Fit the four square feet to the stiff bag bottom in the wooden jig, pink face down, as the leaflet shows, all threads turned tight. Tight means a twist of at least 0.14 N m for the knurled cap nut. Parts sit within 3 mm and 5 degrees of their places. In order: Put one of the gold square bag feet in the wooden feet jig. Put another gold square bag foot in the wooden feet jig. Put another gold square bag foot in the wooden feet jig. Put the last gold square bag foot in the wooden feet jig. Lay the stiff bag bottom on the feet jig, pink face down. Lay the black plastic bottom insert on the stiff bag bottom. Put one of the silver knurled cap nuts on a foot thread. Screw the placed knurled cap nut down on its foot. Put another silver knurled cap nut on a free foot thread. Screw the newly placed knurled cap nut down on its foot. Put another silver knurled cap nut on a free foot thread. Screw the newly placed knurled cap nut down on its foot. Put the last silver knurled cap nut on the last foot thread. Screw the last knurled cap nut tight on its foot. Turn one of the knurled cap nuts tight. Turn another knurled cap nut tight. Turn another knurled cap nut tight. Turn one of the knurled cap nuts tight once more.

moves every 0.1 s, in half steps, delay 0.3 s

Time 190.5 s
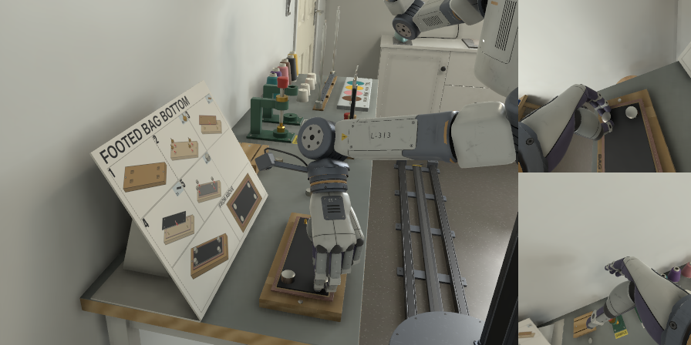C526 R527514598447557437429511570096t515488623i521606624m504606625r487607622l472604602e621547635 L525619400500600500500500600015t516468624i523438625m506438625r490460564l479461558e589544379

L500500500502616501500r500500497l500500498
L501500498502614501500t499489497i499503499r500499497l500500498
L501498498502596501500t499491498m500505498e542462480
L498498499502572501500t499492498r500499498l500499498
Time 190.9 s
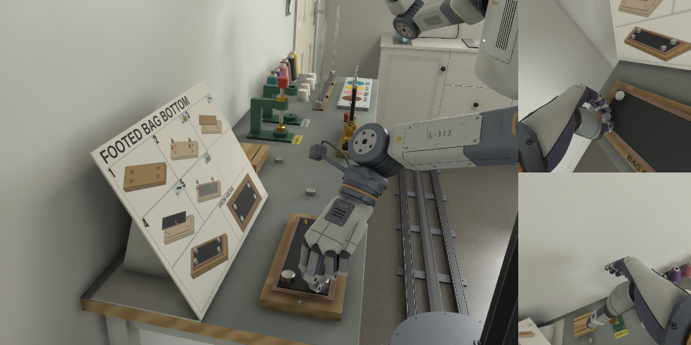C526 R528514598447557437429511570096t515488623i521606624m504606625r487607622l472604602e621547635 L526618400500600499568500573014t516468624i524439625m506438625r490460561l479461555e604537368

L498500499502556501500i499503499m500505498r500499498
L498500499500550500500t499493498i500502499
L498500499500550500500t498494498m500504498r500499499l500499499
L498500499500548500500r499498500
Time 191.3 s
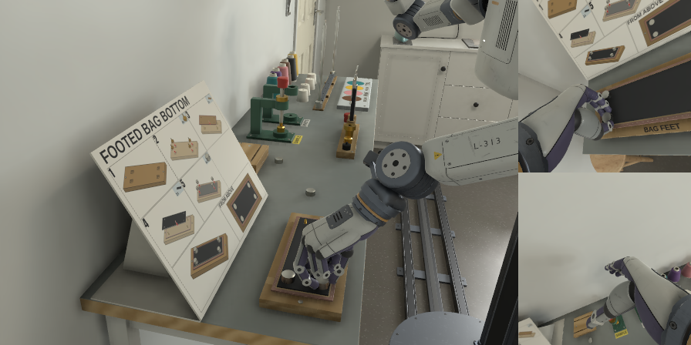C526 R528514598447557437429511570096t515488623i521606624m504606625r487607622l472604602e621547635 L526618400500600500600500502015t516468624i524439625m506438626r490460558l479461553e613530364

L498500499500546500500l500499500
L498500499500546500500t499491497
L498500499500546500500t499489497i499503499m500505498r500499499
L498498499500546500500t499488496i499504499
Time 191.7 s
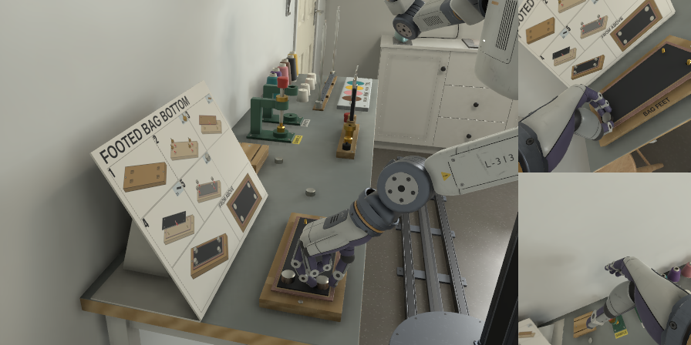C526 R528514598447557437429511570096t515488623i521606624m504606625r487607622l472604602e621547635 L526619400500600500594500467015t515469624i524439625m506438625r490458556l478459551e614528363

L498498499500554500500t498487496m500506498e487526507
L498500499500570500500i499505499
L498500499500582500500
L497500500501596498500t498489497
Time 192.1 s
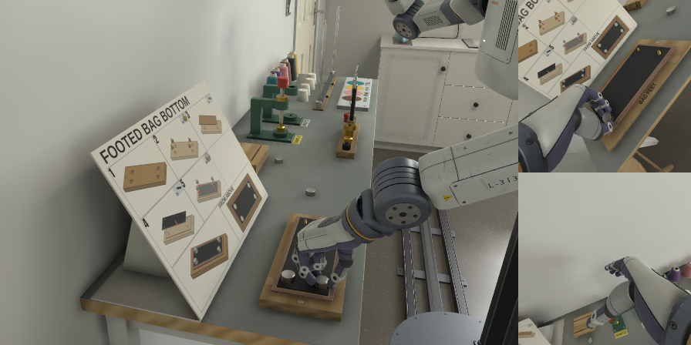C526 R528514598447557437429511570096t515488623i521606624m504606625r487607622l472604602e621547635 L526618400500600500579500439015t516468624i524439625m506438625r490457556l478459551e612530364

L497500500501610498500
L497500500500618500500t497490497i499505498e405528558
L499500502500620500500t497491497i499504498m500505498
L499500502498620499500
